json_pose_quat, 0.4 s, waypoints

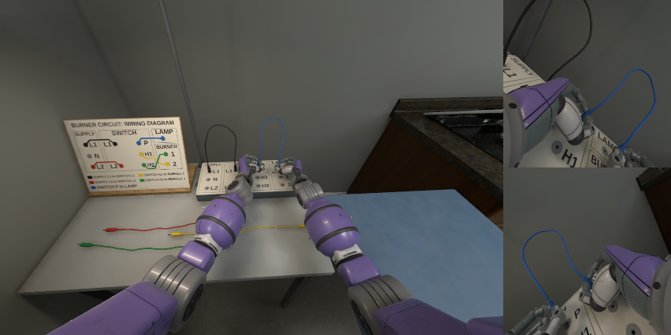R 644 -139 83, 66 68 -31, 72 -69 0, 1, tips 19 35 107, 19 57 107, 7 45 62, -10 43 55. L 658 -67 86, 59 -74 -31, -78 -62 -1, 1, tips 19 -34 107, 20 -56 107, 7 -45 62, -10 -43 56. Base. Head -3 44. Camera 118 -4 570, 72 -4 -69, -5 -100 0
{"right": {"position": [0.644, -0.139, 0.083], "rotation": [0.230, -0.745, -0.317, -0.540], "gripper": 0.001, "thumb": [0.019, 0.035, 0.107], "index": [0.019, 0.057, 0.107], "middle": [0.007, 0.045, 0.062], "ring": [-0.010, 0.043, 0.055]}, "left": {"position": [0.658, -0.067, 0.086], "rotation": [0.254, 0.727, -0.353, 0.531], "gripper": 0.001, "thumb": [0.019, -0.034, 0.107], "index": [0.020, -0.056, 0.107], "middle": [0.007, -0.045, 0.062], "ring": [-0.010, -0.043, 0.056]}, "base": [0.000, 0.000, 0.000], "head": [-0.052, 0.767]}

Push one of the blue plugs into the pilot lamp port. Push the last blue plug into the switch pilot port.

{"right": {"position": [0.654, -0.140, 0.083], "rotation": [0.208, -0.753, -0.297, -0.549], "gripper": 0.000, "thumb": [0.020, 0.040, 0.105], "index": [0.020, 0.051, 0.104], "middle": [0.007, 0.045, 0.063], "ring": [-0.010, 0.042, 0.056]}, "left": {"position": [0.658, -0.066, 0.085], "gripper": 0.000, "thumb": [0.019, -0.040, 0.105], "index": [0.021, -0.048, 0.103], "middle": [0.007, -0.045, 0.063]}, "head": [-0.051, 0.766]}
